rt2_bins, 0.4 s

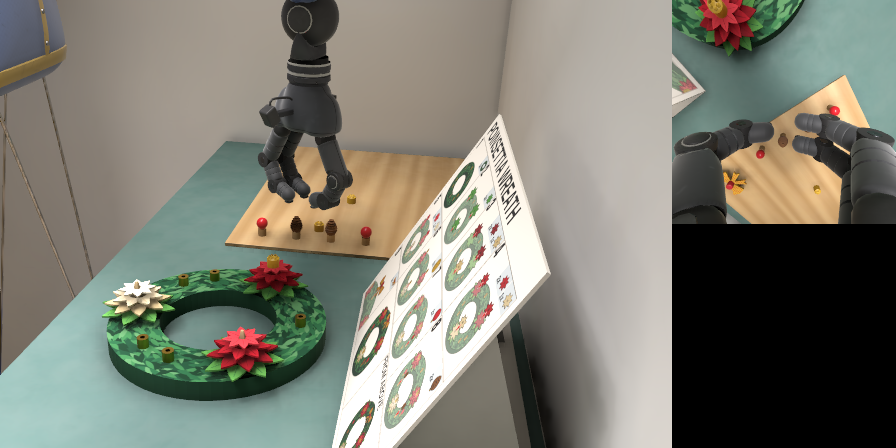R 672 -197 88, 0 0 -100, -77 64 0, 22, tips 0 -23 159, 15 22 160, -15 21 160. Base. Camera 798 -1171 476, -8 92 -40, 99 10 3

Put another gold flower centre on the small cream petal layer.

0 138 180 115 130 127 171 216 128 128 128 128 128 128 128 128 128 128 128 128
